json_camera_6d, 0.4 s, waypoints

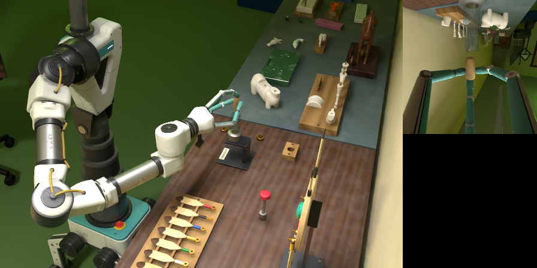R 111 -108 1526, 68 -42 60, -63 -75 19, 17, tips 0 -15 199, 15 9 199, -11 6 198. Base. Camera 1088, 0 -79 -61
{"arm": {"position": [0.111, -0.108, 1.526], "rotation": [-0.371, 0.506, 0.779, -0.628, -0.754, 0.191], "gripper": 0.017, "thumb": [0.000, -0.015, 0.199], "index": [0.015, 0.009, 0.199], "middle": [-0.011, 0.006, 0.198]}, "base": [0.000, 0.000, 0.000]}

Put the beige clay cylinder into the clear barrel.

{"arm": {"position": [0.112, -0.106, 1.529], "rotation": [-0.383, 0.490, 0.783, -0.621, -0.764, 0.175], "gripper": 0.003, "thumb": [0.000, -0.005, 0.196], "index": [0.002, -0.002, 0.194], "middle": [-0.002, 0.001, 0.195]}, "base": [0.000, 0.000, 0.000]}
